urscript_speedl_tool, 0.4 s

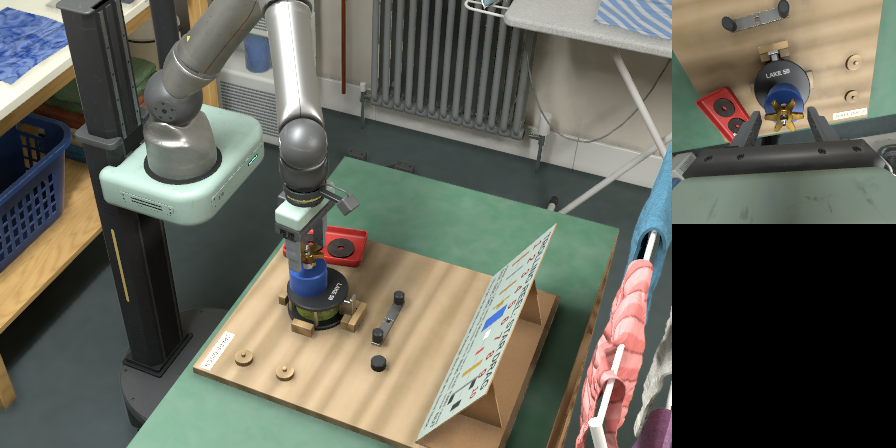R -56 1039 1140, 0 100 0, -52 0 -85, 66. Camera 1190, -1 65 76, 100 1 0

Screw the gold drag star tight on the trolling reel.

speedl(in_tool([0.000, 0.000, -0.001, 0.01, 0.00, -1.97]), a=5)
rq_move(101)
